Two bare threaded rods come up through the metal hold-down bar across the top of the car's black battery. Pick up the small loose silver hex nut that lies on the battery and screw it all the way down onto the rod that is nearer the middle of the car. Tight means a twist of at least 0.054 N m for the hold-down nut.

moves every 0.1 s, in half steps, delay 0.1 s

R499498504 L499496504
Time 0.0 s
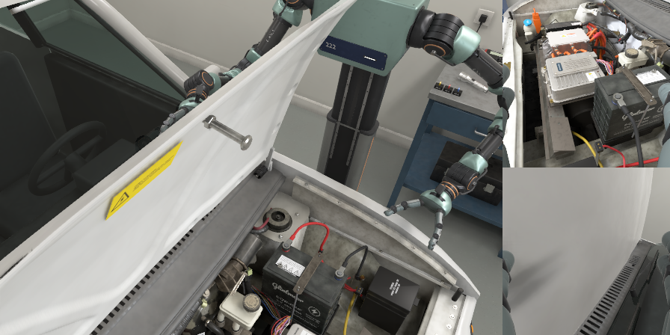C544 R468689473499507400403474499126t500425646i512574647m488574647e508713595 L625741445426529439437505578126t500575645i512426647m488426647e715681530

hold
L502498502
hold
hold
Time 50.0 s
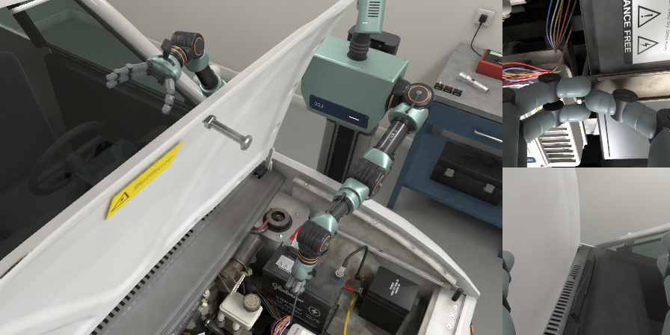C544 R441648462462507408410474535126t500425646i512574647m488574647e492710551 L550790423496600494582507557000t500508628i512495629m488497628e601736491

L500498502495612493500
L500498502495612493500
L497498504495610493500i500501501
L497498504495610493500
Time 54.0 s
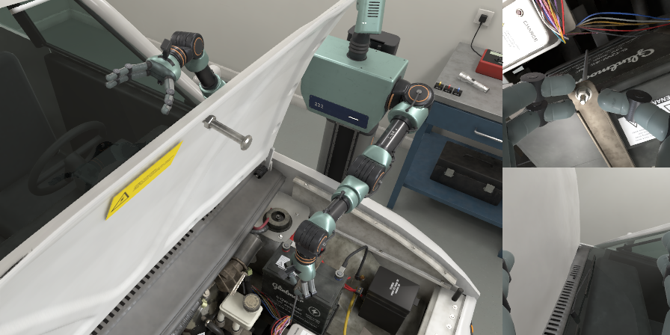C544 R441648462462507408410474535126t500425646i512574647m488574647e492710551 L548789422496600495442502581018t500518629i512483631m488484631e599731489

L506498501501436504500
L504496503502476502500
hold
L504496503500500500500
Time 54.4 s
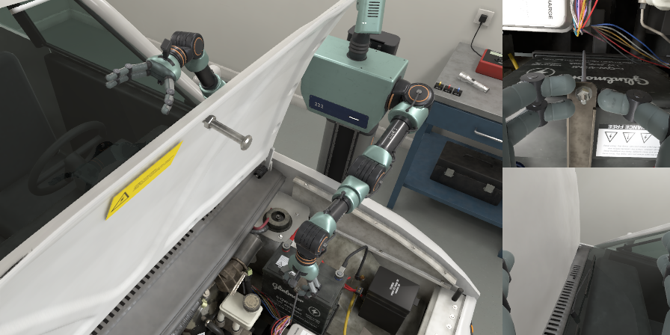C544 R441648462462507408410474535126t500425646i512574647m488574647e492710551 L548789422495600494415499553017t500518629i512483631m488484631e600731489

hold
hold
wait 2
L503504505t500499500i500501500
L503510505
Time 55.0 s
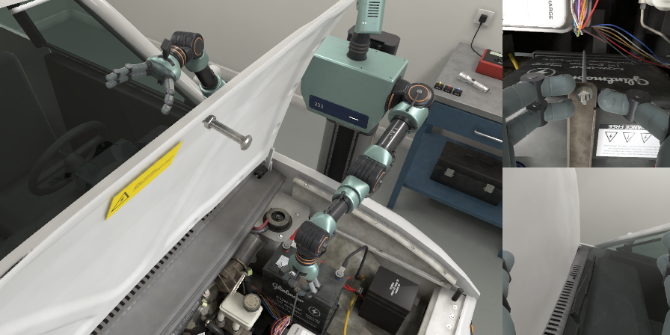C544 R441648462462507408410474535126t500425646i512574647m488574647e492710551 L548789422496600494415499553017t500518629i512483631m488484631e600730489

L503510505
L503504505
hold
Lt500496500i500504500m500504500
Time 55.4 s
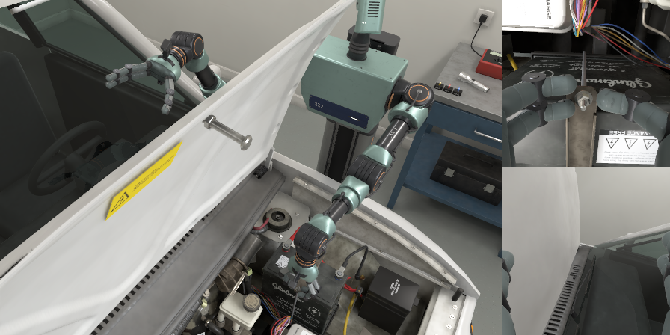C544 R441648462462507408410474535126t500425646i512574647m488574647e492710551 L548791422496600494415499553016t500517629i512484631m488484631e600730489

Lt500495500i500505500m500505500
Li500505500m500505500
Lt500496500i500505500m500505500
Lt500497500i500505500m500500499
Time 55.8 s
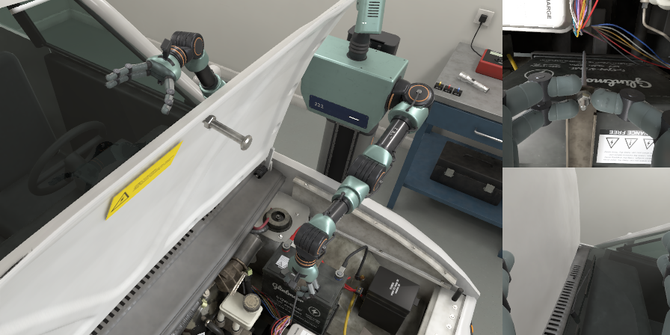C544 R441648462462507408410474535126t500425646i512574647m488574647e492710551 L548791422496600494415499553007t500512630i512489631m488487631e600730489

L503498505t500502500i500505500m500500499
Li500505500
Lt500496497i500503498m500506498
Lt500489493i500506495m500511495
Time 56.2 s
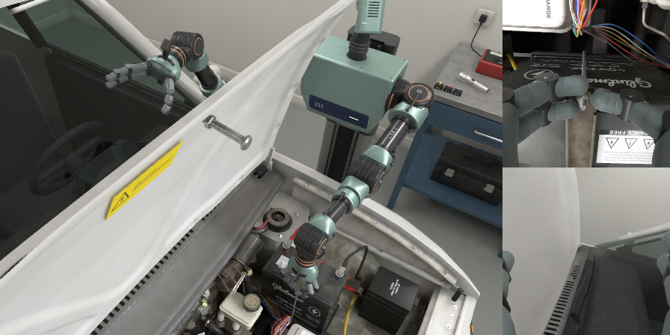C544 R441648462462507408410474535126t500425646i512574647m488574647e492710551 L548791422496600494415499553005t500513629i512495631m488487631e600730489

Lt500485491i500508493m500514493
L503498505500502500500t500491495i500504497m500511495
L504500503498514500500t500494497i500499501m500509496
L504502503498528500500t500495497
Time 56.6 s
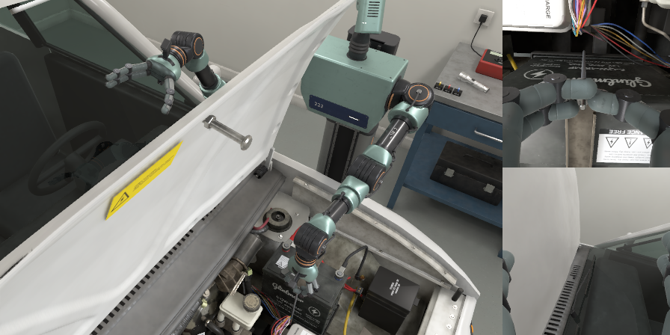C544 R441648462462507408410474535126t500425646i512574647m488574647e492710551 L548791422496600494416499555000t500510629i512499626m488487631e600730489

L504504503498534498500i500499501m500510495
L502506502498534498500t500493496i500501500m500511495
L501506504498536498500t500491495i500502499m500512494
L501506504498536500500t500490494i500503498m500513493
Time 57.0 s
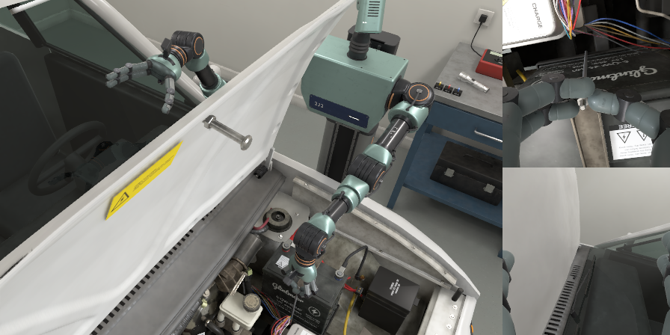C544 R441648463462507408410474535126t500425646i512574647m488574647e492710551 L548791422496600494432502573000t500510629i512498627m488487631e599730489

L502506502500536498500t500489492i500504497m500514492
L502504502500536498500t500487492i500504497m500516492
L502504502498536500500
L502504502498536500500i500504498
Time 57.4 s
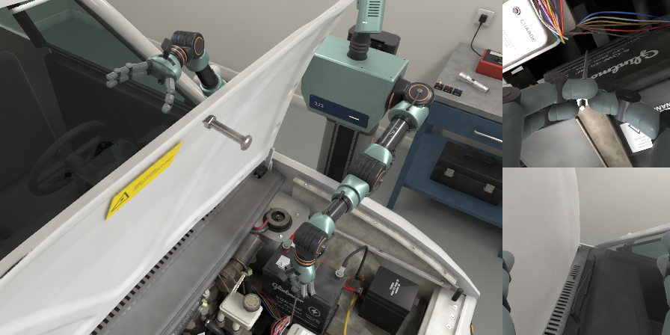C544 R441648462462507408410474535126t500425646i512574647m488574647e492710551 L548791423495600494456503590000t500510628i512500626m488487631e599730489

L502504502498536498500m500517491
L502504502498534498500
L500504502500520500500
L500506502500508500500
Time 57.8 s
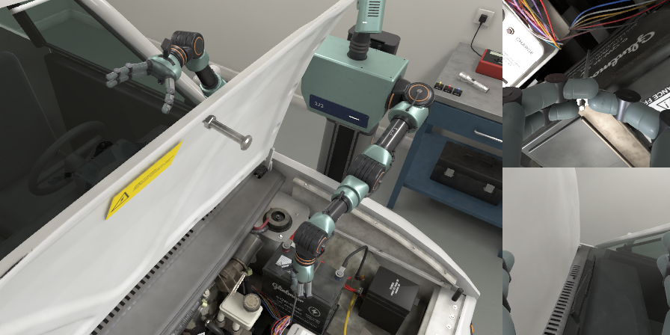C544 R441648462462507408410474535126t500425646i512574647m488574647e492710551 L548791423496600494476505597000t500510629i512501627m488487631e599731489

hold
hold
L500500502t500490494i500503498m500513493
L500496502t500497498i500501499m500505498
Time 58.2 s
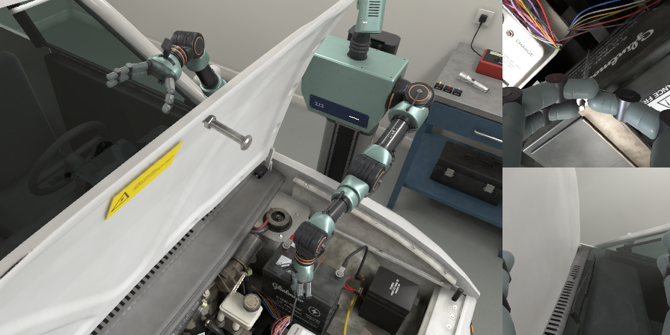C544 R441648462462507408410474535126t500425646i512574647m488574647e492710551 L548791423496600494477505597000t500510629i512501627m488487631e599731489

L502492502t500501500i500499500m500499500
L503488505500494502500t500502500i500498500m500498500
L507486507501456504500t500504500i500496500m500496500
L509488509503416505500i500495500m500496500
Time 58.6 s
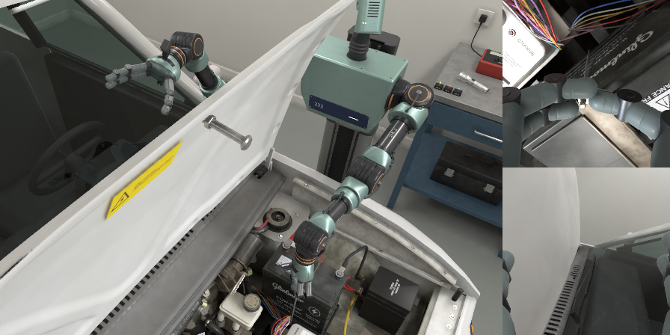C544 R441648462462507408410474535126t500425646i512574647m488574647e492710551 L548790423495600494465504593002t500512629i512499627m488486632e600734490

L507492507505396507500i500490502m500499499
L504496503505394507500i500490503m500502499
L502500500505394507500t500501500i500492503
L502502500505390507500t500501501
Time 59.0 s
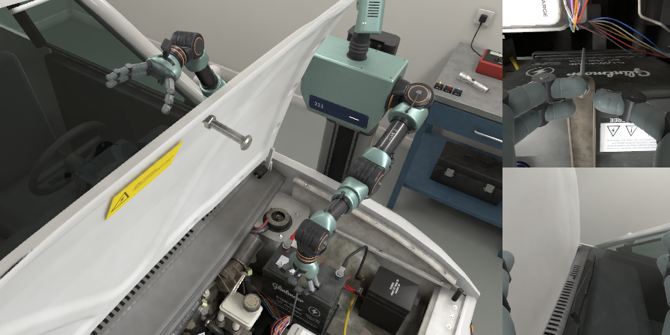C544 R441648462462507408410474535126t500425646i512574647m488574647e492710551 L548789423495600494409498542010t500514629i512489629m488485631e600734490

L504504503505392507500i500497502
L504502501505392507500t500495501i500503501m500504500
L504504501505392507500i500504501m500505500
L504502501505398505500t500495500i500505500m500505500
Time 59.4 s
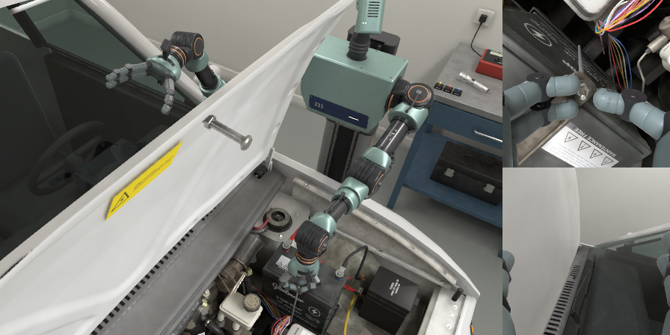C544 R441648462462507408410474535126t500425646i512574647m488574647e492710551 L548790423495600494404494474008t500513630i512488631m488487631e600734490

L504502503502438502500t500496500i500505500m500505500
L503500505500484500500t500501500i500500499m500505500
L503500507498542498500i500499500m500505500
L503500507497586495500t500499498i500502499m500500499
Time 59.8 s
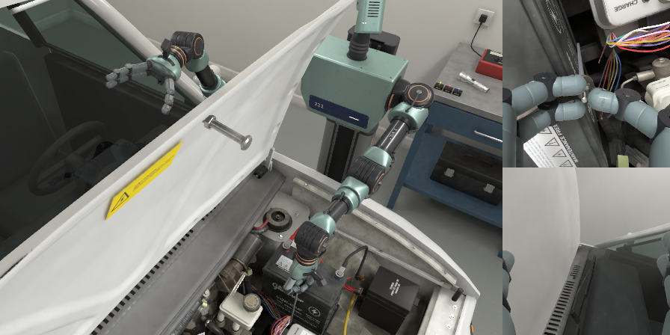C544 R441648462462507408410474535126t500425646i512574647m488574647e492710551 L549790422496600494413493451002t500511630i512491630m488494631e600733490

L501498506495608495500t500496498i500504499m500500499
L501498506495610493500t500496498
L503498508495612493500i500505498m500501499
L503498508495610493500t500497499
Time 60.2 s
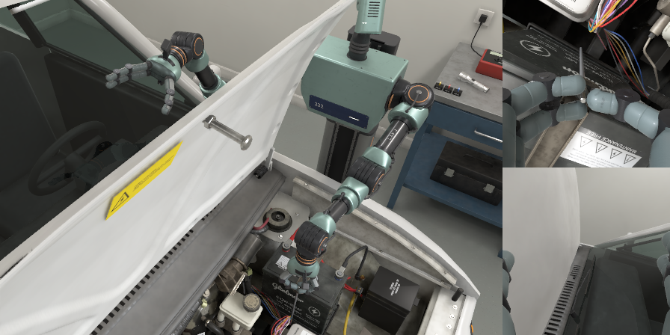C544 R441648462462507408410474535126t500425646i512574647m488574647e492710551 L548791423496600494402497519000t500509629i512491631m488493630e600733490

L503498507495610493500i500506497
L505496507495610493500
L505498507497608493500i500504499
L505498505497608493500t500497499i500502500m500502500
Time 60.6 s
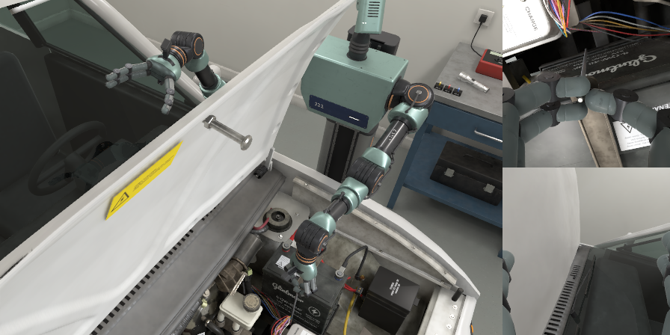C544 R441648462462507408410474535126t500425646i512574647m488574647e492710551 L549790424496600494456503590000t500507628i512496629m488494629e600735491

L506496503495612495500t500499499m500501500
L506498501495610495500t500498499m500501500
L506498501495610495500t500498499i500501499m500501500
L504496501495612493500
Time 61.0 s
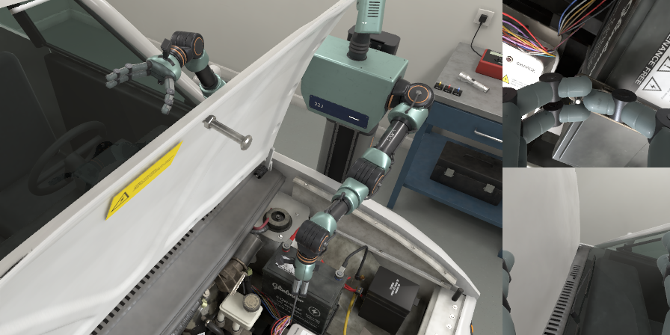C544 R441648462462507408410474535126t500425646i512574647m488574647e492710551 L550790424495600494536507593000t500507628i512496629m488497628e601736491

L502498500495610493500
L500496500495608495500t500498499i500501500
L500496500495610495500
L500498502495612493500
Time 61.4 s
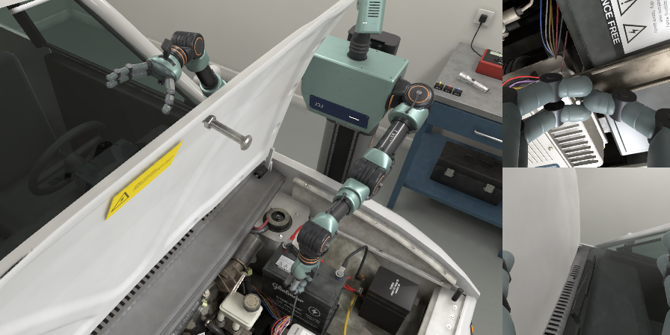C544 R442648462462507408410474535126t500425646i512574647m488574647e492710551 L550790423495600494588507547000t500507628i512496629m488497628e601736491

L498498502495614493500
L497498504495610493500i500501500
L495498505495612495500
L495498505495610495500t500497499m500499501
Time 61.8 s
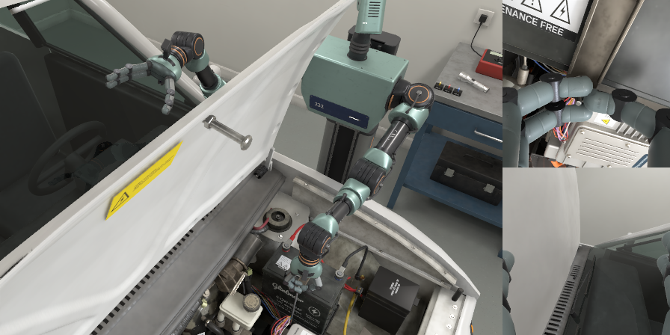C544 R441648462462507408410474535126t500425646i512574647m488574647e492710551 L551791422496600494595502467000t500507628i512496629m488498628e601735490

L495498507495612493500
L493496507495612493500m500497502
L493496509495612493500i500502499
L495500509495612493500m500498501
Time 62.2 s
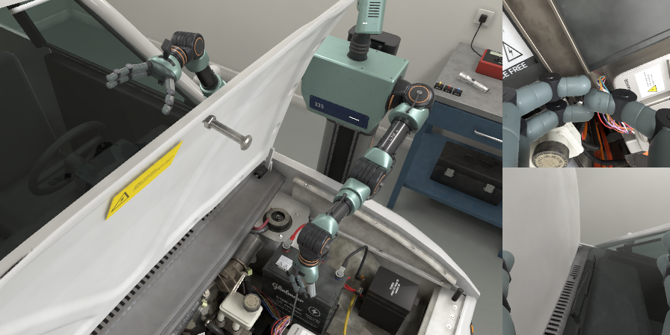C544 R441648462462507408410474535126t500425646i512574647m488574647e492710551 L550790421496600494531495405000t500507629i512496630m488499628e601733489

L496502512495612493500i500502499
L496502512497606493500
L498502512499566496500
L498502512500526498500
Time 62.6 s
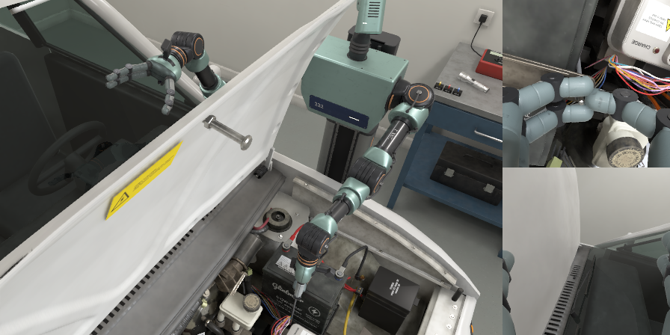C544 R441648462462507408410474535126t500425646i512574647m488574647e492710551 L549790421495600494463493407000t500508629i512497630m488499628e600732489

L500502512
hold
hold
L503498510t500499498i500497500m500496501
L505494511502492500500t500505500i500491501m500490502
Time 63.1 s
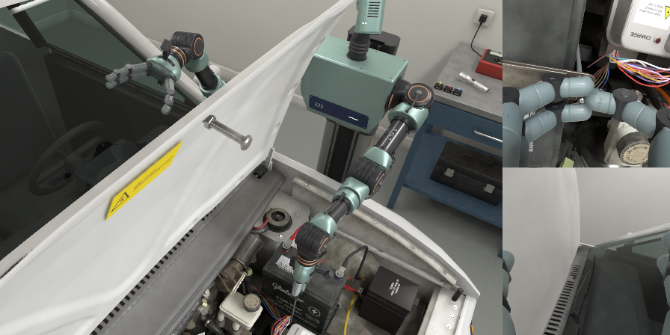C544 R441648462462507408410474535126t500425646i512574647m488574647e492710551 L549790422496600494461493408000t500508630i512497629m488498629e600732489

L505492511502454502500t500509500i500487501m500487502
L505492507503412507500t500508500i500488501m500489501
L505492505505390507500t500506500
L508494503505388507500
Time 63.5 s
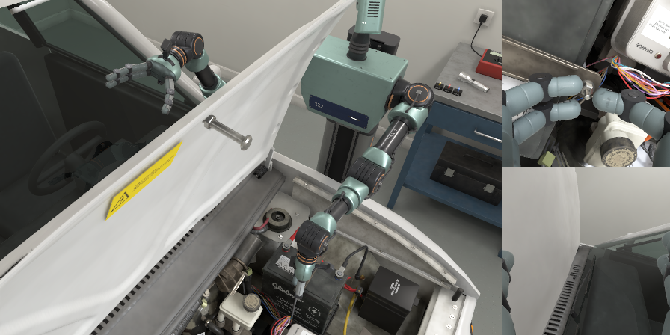C544 R441648462462507408410474535126t500425646i512574647m488574647e492710551 L549789423495600494504494400014t500516630i512486630m488485631e600734490

L505496505505390507500t500501500
L505500507505390507500
L503498507505388507500
L503498507505388507500
